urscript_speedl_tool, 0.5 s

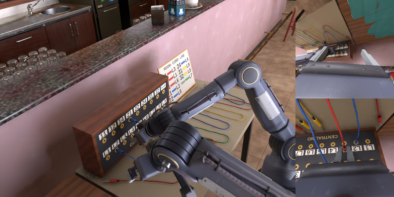R -107 707 861, -60 68 42, -58 0 -82, 12. L -30 506 495, -27 80 54, -89 0 -45, 110. Base. Camera 832, -4 51 86, 100 8 0

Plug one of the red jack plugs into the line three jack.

speedl(in_tool([0.045, -0.004, 0.052, 0.00, 0.00, 0.00]), a=5) # right
rq_move(254) # right
speedl(in_tool([0.000, 0.000, 0.000, 0.00, 0.00, 0.00]), a=5) # left
rq_move(0) # left
set_base([0.000, 0.000, 0.000])
